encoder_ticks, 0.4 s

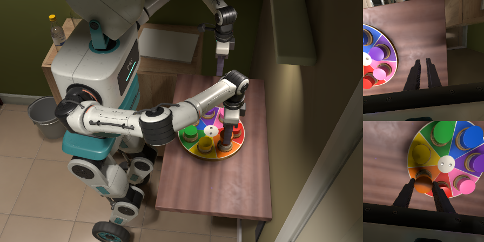R joints 110 15 -109 78 -68 83 -129, 511 -64 88, -1 0 -100, -11 99 0, 48. L joints 118 49 -108 107 109 -89 61, 434 232 117, 0 0 -100, -12 99 0, 16. Torso joints 356. Base. Camera 527 -854 1094, -14 62 -77, 97 22 0
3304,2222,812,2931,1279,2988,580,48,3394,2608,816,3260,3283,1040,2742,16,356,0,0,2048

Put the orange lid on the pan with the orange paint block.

3303,2223,811,2935,1274,2982,583,38,3394,2607,816,3258,3283,1037,2742,16,356,0,0,2048
